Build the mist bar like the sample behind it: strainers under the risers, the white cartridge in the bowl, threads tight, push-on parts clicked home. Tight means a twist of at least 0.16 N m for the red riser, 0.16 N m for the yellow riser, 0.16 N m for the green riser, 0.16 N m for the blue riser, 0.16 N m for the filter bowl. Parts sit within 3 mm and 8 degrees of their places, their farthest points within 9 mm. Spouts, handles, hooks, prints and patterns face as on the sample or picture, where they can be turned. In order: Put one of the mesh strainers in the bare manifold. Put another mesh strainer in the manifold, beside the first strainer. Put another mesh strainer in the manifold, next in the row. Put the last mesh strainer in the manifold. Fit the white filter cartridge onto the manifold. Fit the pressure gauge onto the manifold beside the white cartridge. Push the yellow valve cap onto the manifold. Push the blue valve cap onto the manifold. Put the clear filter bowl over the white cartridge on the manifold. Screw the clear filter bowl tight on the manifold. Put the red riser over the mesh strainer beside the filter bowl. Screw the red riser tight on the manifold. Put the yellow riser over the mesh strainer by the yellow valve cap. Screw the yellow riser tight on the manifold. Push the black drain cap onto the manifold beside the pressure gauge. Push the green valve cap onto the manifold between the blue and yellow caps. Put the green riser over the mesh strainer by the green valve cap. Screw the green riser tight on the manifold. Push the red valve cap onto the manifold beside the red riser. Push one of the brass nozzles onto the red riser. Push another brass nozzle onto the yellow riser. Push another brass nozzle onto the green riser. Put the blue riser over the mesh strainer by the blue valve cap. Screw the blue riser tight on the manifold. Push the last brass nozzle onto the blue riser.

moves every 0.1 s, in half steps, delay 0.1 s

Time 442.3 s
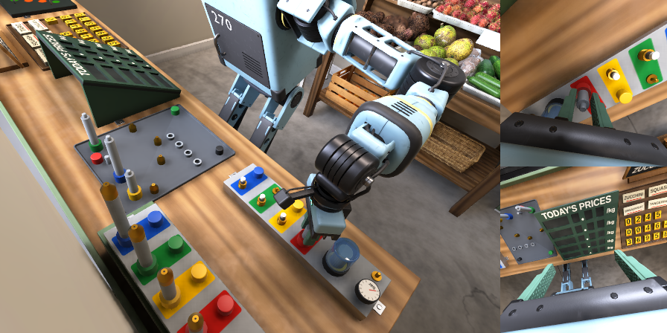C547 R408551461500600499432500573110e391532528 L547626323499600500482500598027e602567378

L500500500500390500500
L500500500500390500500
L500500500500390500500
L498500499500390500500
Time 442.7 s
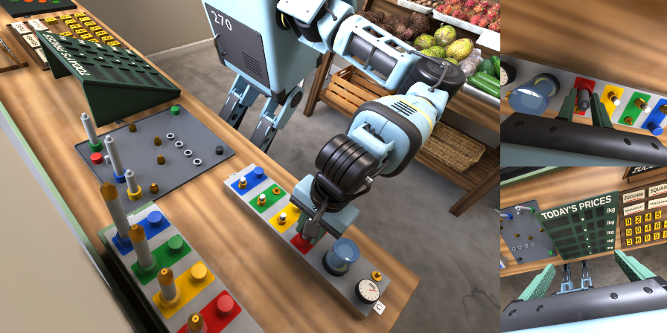C547 R408551461500600499432500573110e391532528 L547626323499600500416499554027e603567378

L498500499500390500500
L500500500500390500500
L502500501500390500500
L500500500500390500500
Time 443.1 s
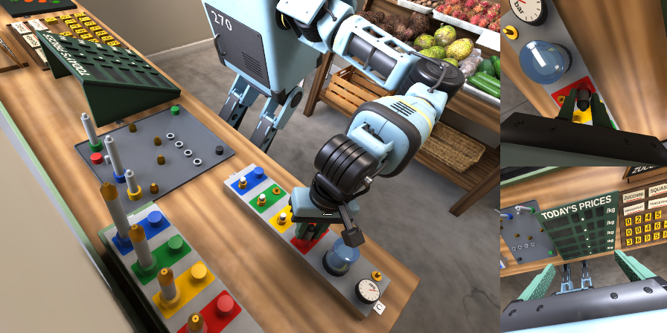C547 R408551461500600499432500573110e391532528 L547626323499600500403499476027e602568378

L500500500500390500500
L500500500500390500500
L500500500500392500500
L500500500500390500500
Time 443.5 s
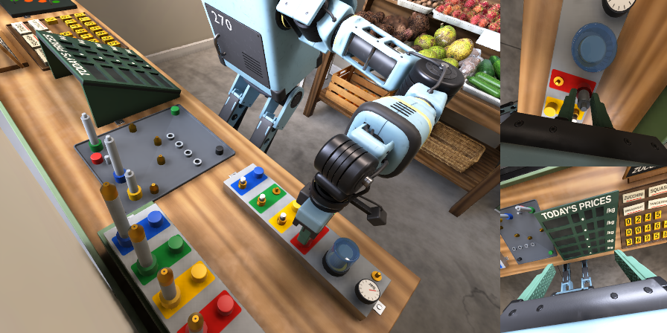C547 R408551461500600499432500573110e390532528 L547626323499600500450500413027e602568378

L500500500500392500500
L500500500500406500500
L500500500500426500500
L500500500500456500500
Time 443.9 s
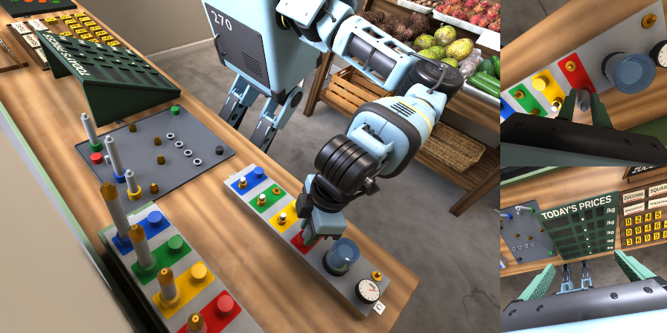C547 R408551461500600499432500573110e391532528 L547626323499600500517500401027e602568377

hold
hold
L500500500500502500484
hold
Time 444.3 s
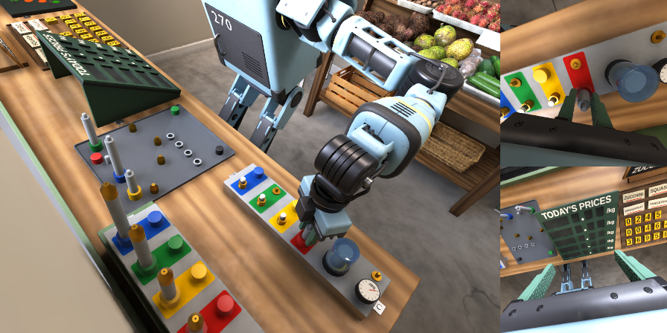C547 R408551461500600499432500573110e391532528 L547626323499600500523500403027e602568377

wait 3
L499500502500500500500
hold
hold
L499500502500528500500
L499500502500560500500
